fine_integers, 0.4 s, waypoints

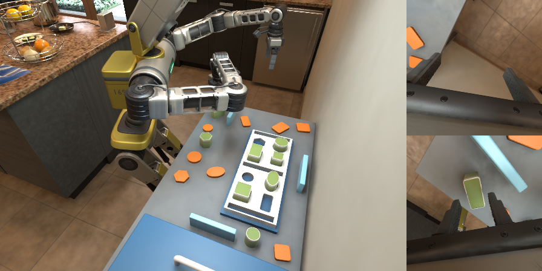R 297 140 90, 0 0 -100, 60 -80 0, 48. L 535 275 231, 0 0 -100, 0 100 0, 110. Base. Camera 266 -842 767, -3 74 -68, 100 4 0
29686,14018,8951,29791,9901,-56,4774,53486,27524,23125,20,-31409,-3,11000,0,0,0

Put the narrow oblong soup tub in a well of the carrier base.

29752,13838,4029,29770,9929,-32,4774,53438,27536,23152,19,-31409,6,11000,-14,2,-1
